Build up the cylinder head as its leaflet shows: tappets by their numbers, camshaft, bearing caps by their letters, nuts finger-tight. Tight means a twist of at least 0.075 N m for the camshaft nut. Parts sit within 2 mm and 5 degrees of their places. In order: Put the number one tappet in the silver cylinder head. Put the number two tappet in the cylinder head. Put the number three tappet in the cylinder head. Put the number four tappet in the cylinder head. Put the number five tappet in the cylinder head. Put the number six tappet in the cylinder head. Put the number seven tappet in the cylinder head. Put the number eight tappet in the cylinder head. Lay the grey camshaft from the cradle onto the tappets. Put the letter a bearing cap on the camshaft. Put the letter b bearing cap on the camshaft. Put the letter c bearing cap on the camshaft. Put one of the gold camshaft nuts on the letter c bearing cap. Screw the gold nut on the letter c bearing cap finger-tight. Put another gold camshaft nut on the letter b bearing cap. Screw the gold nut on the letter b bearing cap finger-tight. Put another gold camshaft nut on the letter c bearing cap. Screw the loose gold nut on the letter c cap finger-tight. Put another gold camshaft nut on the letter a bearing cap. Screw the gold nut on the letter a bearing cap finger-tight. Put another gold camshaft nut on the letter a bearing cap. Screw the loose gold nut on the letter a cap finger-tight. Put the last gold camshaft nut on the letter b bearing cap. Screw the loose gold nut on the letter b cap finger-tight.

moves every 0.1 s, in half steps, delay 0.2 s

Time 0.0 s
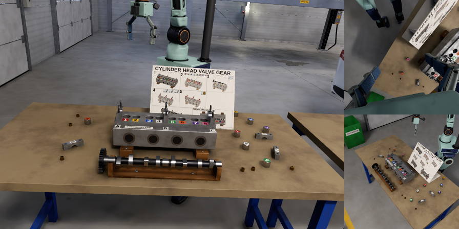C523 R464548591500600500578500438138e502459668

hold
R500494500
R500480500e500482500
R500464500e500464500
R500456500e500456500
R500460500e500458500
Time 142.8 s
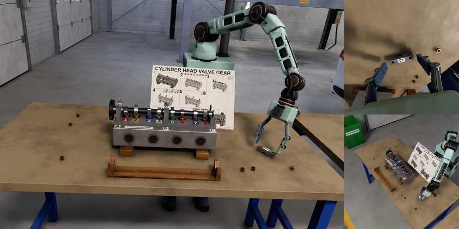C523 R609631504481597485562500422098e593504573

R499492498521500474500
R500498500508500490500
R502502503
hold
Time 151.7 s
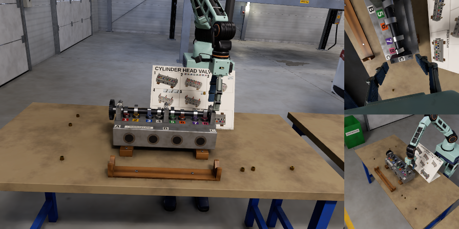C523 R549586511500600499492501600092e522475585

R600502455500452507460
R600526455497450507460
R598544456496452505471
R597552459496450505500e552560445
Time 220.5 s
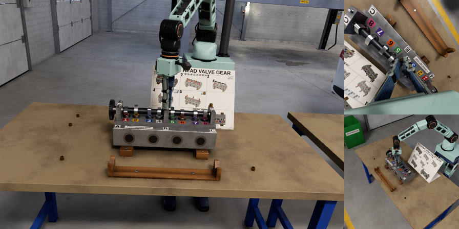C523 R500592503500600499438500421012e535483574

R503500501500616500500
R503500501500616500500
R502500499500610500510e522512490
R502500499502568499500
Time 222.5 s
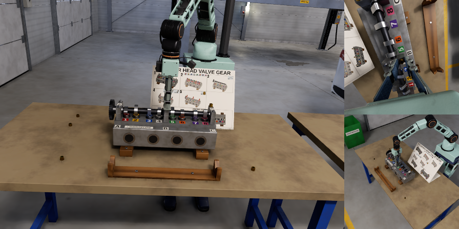C523 R501592503500600499525500403023e528482577

R500500500500384500500
R498500501500384500500
R501500502502384499500
R500500500502382499500
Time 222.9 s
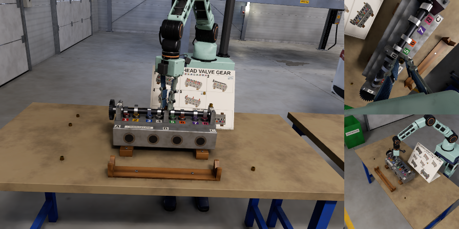C523 R500591503500600499590500456023e521482579

R500500500500382500500
R500502500500384500500
R500502500500382500500
R500500500500384500500
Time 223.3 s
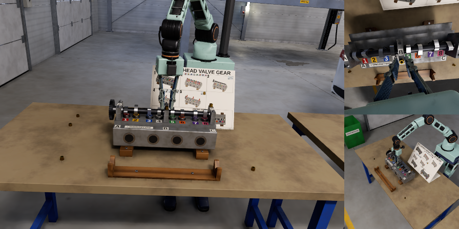C523 R500591503500600500591500541023e514483581

R500500500500382500500e465512512
R500500500500382500500
R500500500500392500485
R502500499500430500500
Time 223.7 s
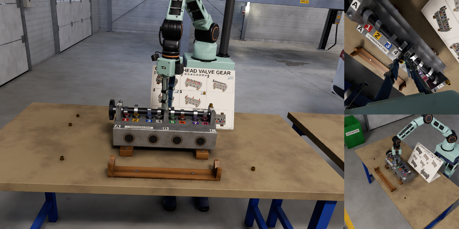C523 R500591503500600500527501596023e507486583

hold
hold
R500500500
hold
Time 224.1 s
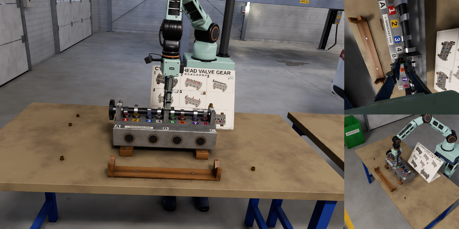C523 R500591503500600499486501599013e506487583

hold
hold
R500500500500548500500
R500500500500596500500
R500500500500616500500
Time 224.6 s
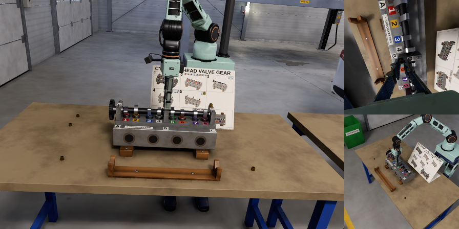C523 R500591503500600499500501600012e507486583

R500500500500616500500
R500500500500618500500
R501500502500616500500
R501500502500616500500
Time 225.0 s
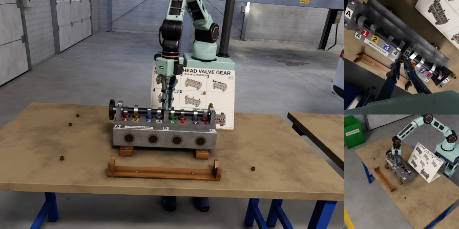C523 R500591502500600499576500565012e513484581

R501500502500618500500e523494492
R501500502500618500500
R501500502502618499500
R501500502502618499500
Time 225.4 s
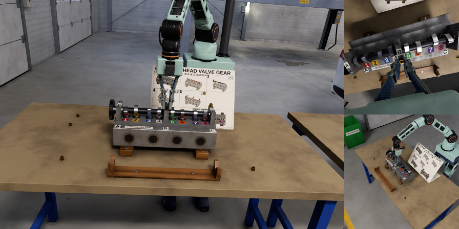C523 R500592502500600499599500484012e519482579

R501500502500616500500
R501500502500618500500
R503500501500618500500
R503500501500618500500
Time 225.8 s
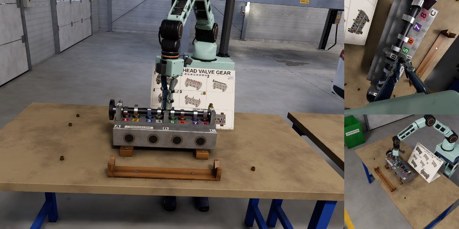C523 R500592503500600499551499414012e525482577

R503500501500616500500
R503500501500614500500
R503500501500616500500
R503500501500618500500
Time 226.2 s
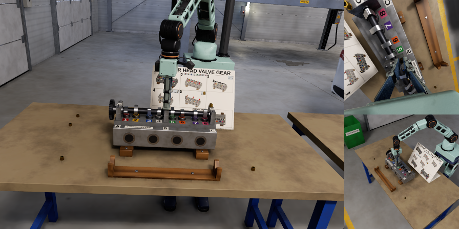C523 R500592503500600499467499406012e532482575

R503500501500618500500
R502500499500616500500e524508489
R502500499500616500500
R502500499500616500500
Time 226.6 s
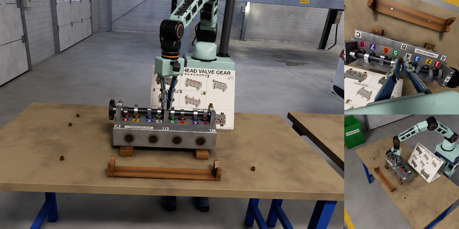C523 R500592503500600500403500475012e539484572

R502500499500610500510
R502500499500570500500
hold
hold
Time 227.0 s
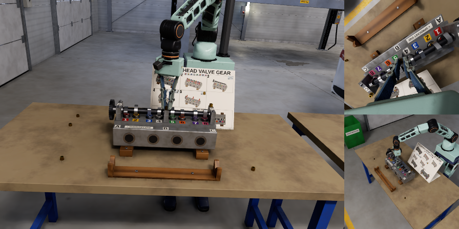C523 R501592503501600499407501536020e544486570

R498500501500492500500
R498500501500454500500
R498500501500412500500
R500500500500390500500
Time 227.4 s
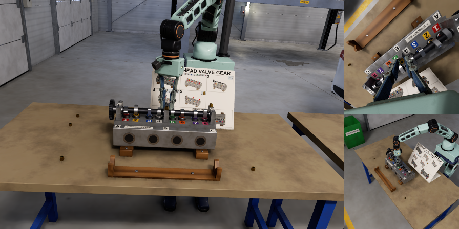C523 R501592503500600500403501525023e543485571

R500500500500386500500
R500500500500388500500
R500500500500388500500
R500500500500388500500
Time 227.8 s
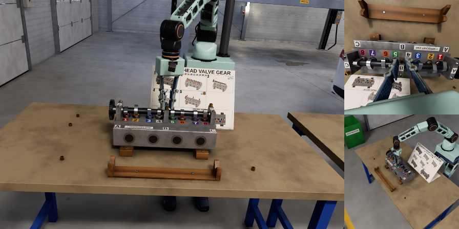C523 R500592503500600500416500446023e537483573

R500500500500386500500
R500500500500388500500
R500500500500388500500
R500500500500388500500e463498513
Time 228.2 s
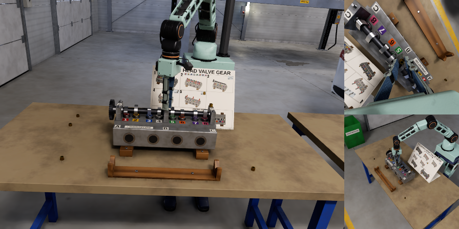C523 R500592503500600500484500401023e531482575

R500500500502388499500
R498500501502388499500
R500500500500388500500
R500500500500388500500
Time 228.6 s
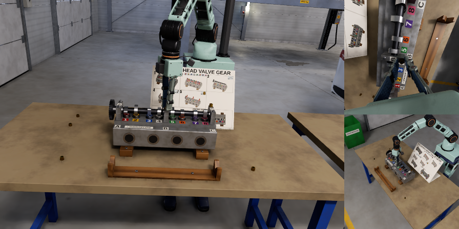C523 R500592503500600500563500423023e524482577

R500500500500390500500
R500500500500388500500
R500500500502390499500
R500500500502388499500
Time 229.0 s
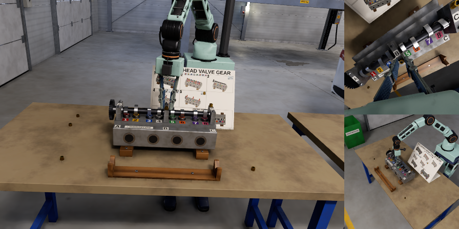C523 R500592503500600499600500495023e518482579

R500502500500394500485
R500500500500434500500
hold
hold
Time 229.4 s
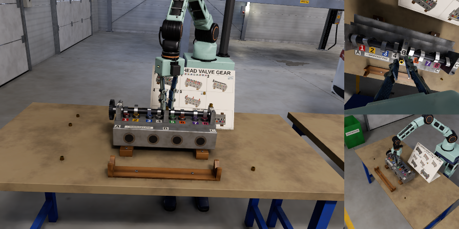C523 R500592503500600500580500560014e513484581

R502500499499500498500
hold
hold
hold
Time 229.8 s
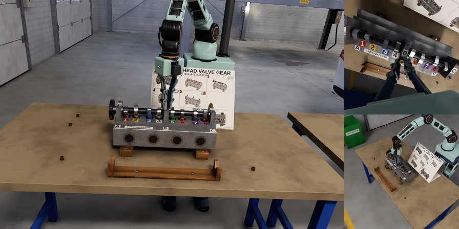C523 R500592503500600500579500562012e513484581

R502500499500544500500
R502500499500590500500
R502500499500606500500
R502500499500606500500
R502500499500606500500e522496493
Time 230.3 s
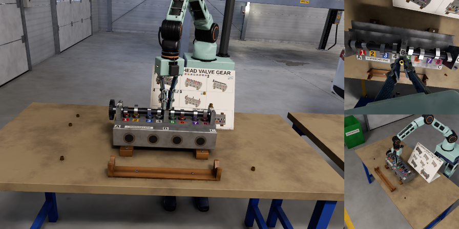C523 R500592503500600500599500513012e517483580

R502500499500610500500
R500500500500608500500
R500500500500608500500
R500500500500606500500
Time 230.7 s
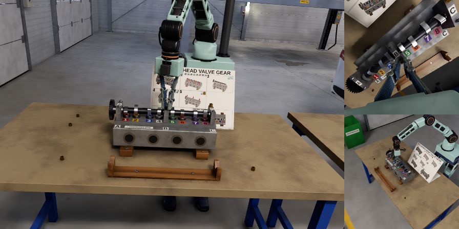C523 R500592503501600500584499446012e523482578

R500500500500606500500
R500500500501608502500
R500500500501606502500
R500500500500606500500
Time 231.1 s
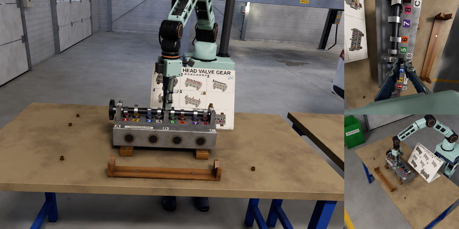C523 R500592503501600500510500400012e529482575

R500500500500606500500
R500500500501608502500
R500500500501604502500
R500500500500590500500
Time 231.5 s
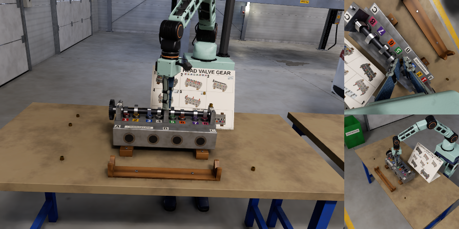C523 R500592503501600500436500423012e535483573

R501500502500574500500
R501500502501558502500e511502498
R501500502501548502500
R501500502500542500500
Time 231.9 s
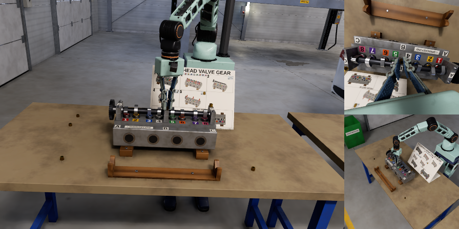C523 R500592502501600500406500466012e539484572

R501500502500536500500
R501500502500530500500
R501500502500524500500
R501500502500514500500
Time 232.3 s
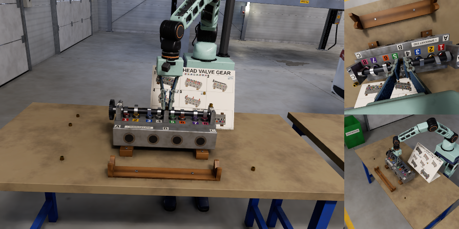C523 R500592502500600500400500495012e540485571

hold
hold
R500500500500500500510
R500500500500500500505
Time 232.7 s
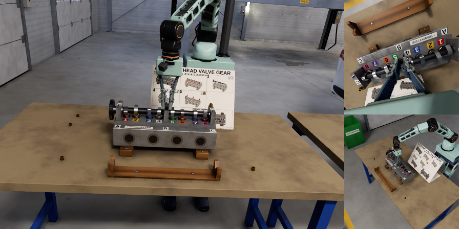C523 R500592503500600500400500503013e541485571

hold
hold
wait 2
R500480500
R504460499500496500509
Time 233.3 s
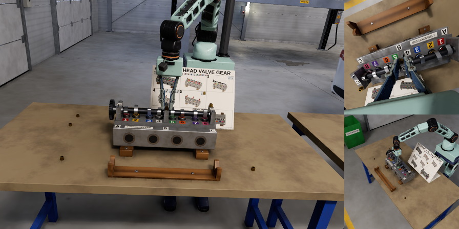C523 R500592503500600500400500503018e541485571

R520446491500474500500
R542450484503450501500
R564466474503434501500
R578490469503430501500
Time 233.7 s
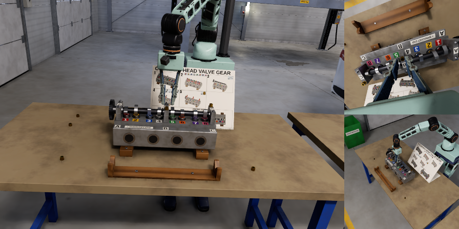C523 R503584501500600500401500490027e542481574

R586510466503426501500
R583526469503426501500
R581532470501428502500
R579536471501428502500
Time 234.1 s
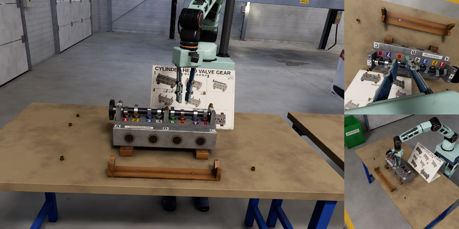C523 R520582495499600502420500441027e547483572

R580538472501428502500
R578542472501426502500
R576542470499428503500
R576542473499428503500
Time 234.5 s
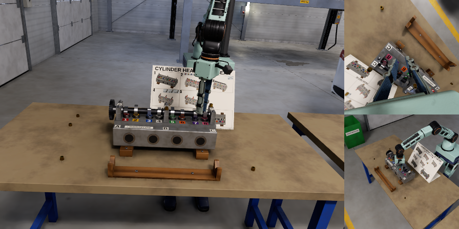C523 R538590489496600502463500407027e553489568

R577544475501428502500
R576546473498428501500
R575548471498428501500
R573546472498428501500
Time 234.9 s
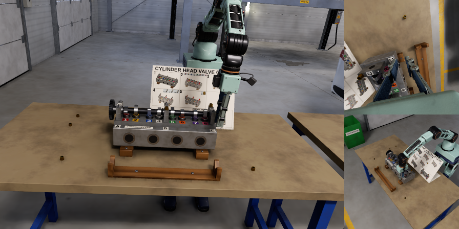C523 R554600483494600499516500401027e558497564

R573548472498426501500
R574552474497426502500
R571554476497428502500
R566558477497428499500
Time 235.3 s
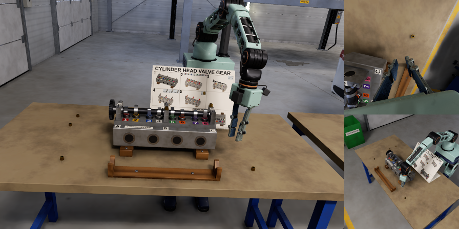C523 R570610477494600495565500424027e563507560

R558562478497430499500
R547560483497438499500
R529550490497452499500
R513534494497470499500
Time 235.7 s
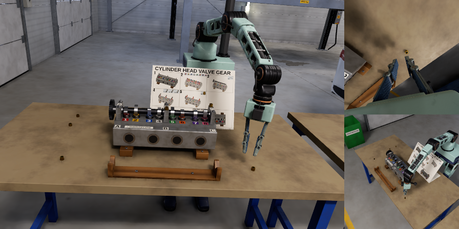C523 R584623473497600491595500468027e566521557

R503516498497486499500
R500504500500496500500
hold
hold
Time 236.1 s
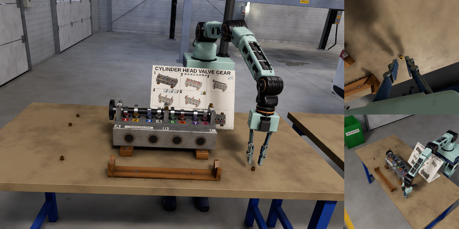C523 R587629472499599489599500487027e566524557

hold
hold
hold
R500510500500496500500
R500520500500490500500
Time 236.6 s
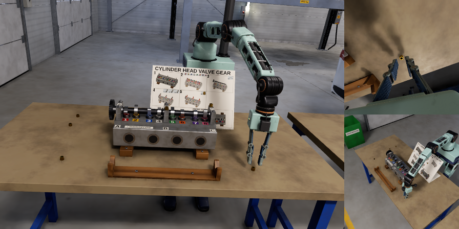C523 R586629472499599490599500487027e566524557

R500526500500490500500
R500522500499492498493
R500518500499494498500
R500512500
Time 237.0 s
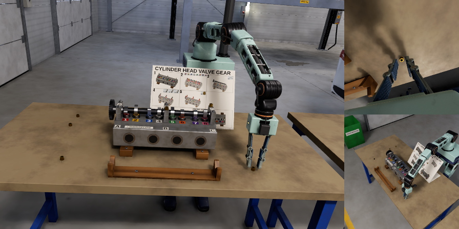C523 R586634472500599489600499493025e566527556

hold
R500502500
R500500500500500500487
hold
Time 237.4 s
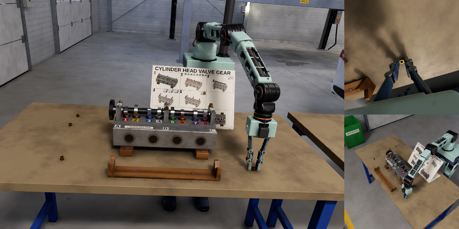C523 R586635472500599489600499494020e566528556

hold
hold
hold
hold
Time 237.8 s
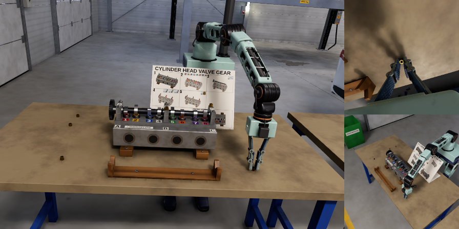C523 R586635472500599489600499494012e566529556

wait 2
R498476501500494500500
R495450503500484500500
R482418512500462500500
R466404525500442500500
